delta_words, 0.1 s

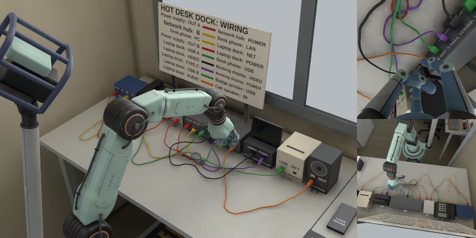R 104 1093 1353, 19 95 23, 61 -30 73, 28, tips 0 28 102, 17 9 147, -16 9 146. Base. Camera 1179, -4 58 81, 100 7 0

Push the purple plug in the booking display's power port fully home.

R right 32 near 26 tipaway 0t500500500i500500501m500500500 B500500500
